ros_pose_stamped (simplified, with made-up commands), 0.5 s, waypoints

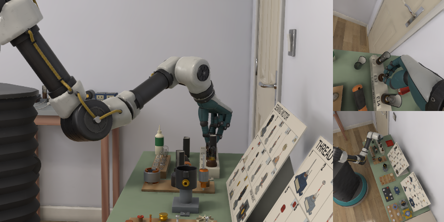R 591 -295 71, 0 -1 -100, 99 12 0, 9, tips 15 36 125, 24 59 126, 6 59 125, -9 40 58, -21 40 53. Base. Camera -418 -1202 357, 67 73 -15, 74 -68 1
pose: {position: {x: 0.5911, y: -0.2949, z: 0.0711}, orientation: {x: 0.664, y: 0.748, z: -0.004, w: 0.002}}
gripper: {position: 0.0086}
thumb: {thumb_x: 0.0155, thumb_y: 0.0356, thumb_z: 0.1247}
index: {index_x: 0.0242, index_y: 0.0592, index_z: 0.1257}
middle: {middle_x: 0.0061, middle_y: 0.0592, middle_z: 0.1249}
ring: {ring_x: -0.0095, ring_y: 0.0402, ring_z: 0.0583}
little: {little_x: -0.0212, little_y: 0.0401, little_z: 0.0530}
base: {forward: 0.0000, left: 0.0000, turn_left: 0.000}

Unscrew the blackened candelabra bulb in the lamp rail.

pose: {position: {x: 0.5919, y: -0.2962, z: 0.0704}, orientation: {x: 0.367, y: 0.930, z: 0.000, w: -0.003}}
gripper: {position: 0.0000}
thumb: {thumb_x: 0.0155, thumb_y: 0.0474, thumb_z: 0.1213}
index: {index_x: 0.0228, index_y: 0.0535, index_z: 0.1240}
middle: {middle_x: 0.0060, middle_y: 0.0554, middle_z: 0.1238}
ring: {ring_x: -0.0105, ring_y: 0.0419, ring_z: 0.0564}
little: {little_x: -0.0212, little_y: 0.0412, little_z: 0.0518}
base: {forward: 0.0000, left: -0.0001, turn_left: 0.000}
